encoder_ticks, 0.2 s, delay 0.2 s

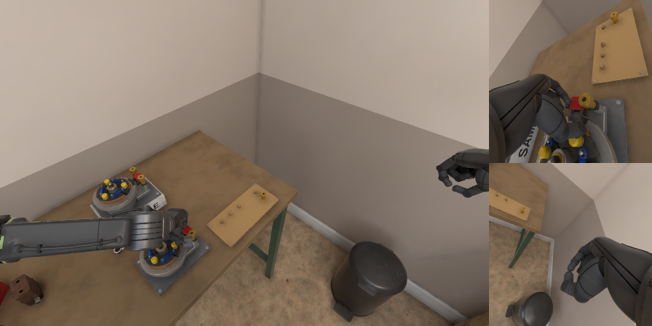R joints 123 101 -110 115 91 -67 -3, 421 -426 292, 0 -1 -100, 95 32 0, 0, tips 15 32 90, 16 47 92, 5 37 62, -8 34 55, -18 33 50. L joints 74 52 -107 120 26 -60 84, 468 159 70, -1 0 -100, -99 12 1, 11, tips 19 -23 90, 15 -56 92, 6 -36 63, -8 -34 55, -18 -33 50. Torso joints 765. Base. Camera 136 -2 641, 73 -2 -68, -3 -100 0
3445,3193,797,3360,3089,1291,2015,0,15,32,90,16,47,92,5,37,62,-8,34,55,-18,33,50,2889,2638,831,3409,2347,1363,3001,11,19,-23,90,15,-56,92,6,-36,63,-8,-34,55,-18,-33,50,765,0,0,2048

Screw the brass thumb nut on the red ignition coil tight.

3445,3195,797,3362,3088,1291,2017,0,14,32,91,16,47,92,5,37,62,-8,34,55,-18,33,50,2892,2642,822,3414,2340,1365,3006,10,12,-23,90,14,-56,92,6,-36,63,-9,-34,55,-18,-33,50,766,0,0,2048
